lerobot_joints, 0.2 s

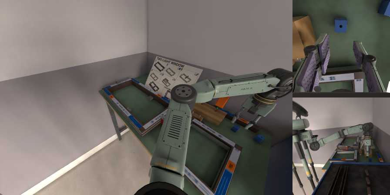R joints -5 102 81 76 -100 -102 -37, 712 -333 91, -1 0 -100, -60 -80 0, 42. Torso joints 613. Base. Camera 238 29 505, 75 27 -61, 33 -94 0
{"j1.pos": -4.5, "j2.pos": 101.6, "j3.pos": 80.8, "j4.pos": 75.9, "j5.pos": -99.6, "j6.pos": -102.0, "j7.pos": -36.7, "grip.pos": 35, "t1.pos": 612.5, "forward.pos": 0.0, "left.pos": 0.0, "turn_left.pos": 0.0}

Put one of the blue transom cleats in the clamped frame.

{"j1.pos": -2.9, "j2.pos": 101.2, "j3.pos": 81.6, "j4.pos": 72.7, "j5.pos": -98.2, "j6.pos": -101.1, "j7.pos": -32.9, "grip.pos": 35, "t1.pos": 612.2, "forward.pos": 0.0, "left.pos": 0.0, "turn_left.pos": 0.0}
